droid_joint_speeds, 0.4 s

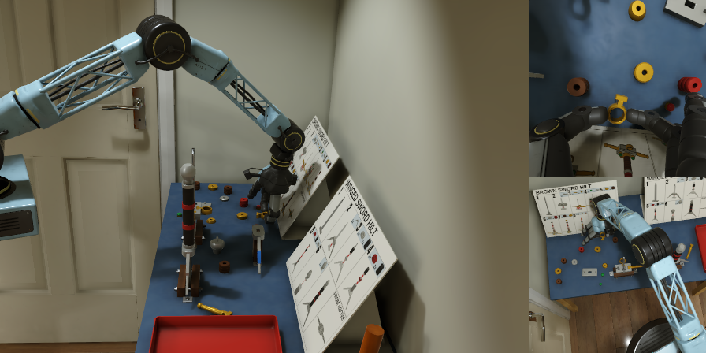R joints 4 58 5 75 5 56 -78, 837 30 26, -14 14 -98, 27 96 10, 26, tips 0 -27 158, 30 114 166, 0 23 160, -30 107 170. Torso joints 447. Camera 113 -1361 791, 42 82 -37, 90 -44 4

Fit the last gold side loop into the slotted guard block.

[-0.05, -0.17, 0.17, 0.16, -0.31, 0.11, -0.62, 0.93, 0.000, 0.000, 0.000, 0.000, -0.006, 0.003, 0.000, 0.000, 0.000, 0.000, -0.002, 0.002, 0.000]
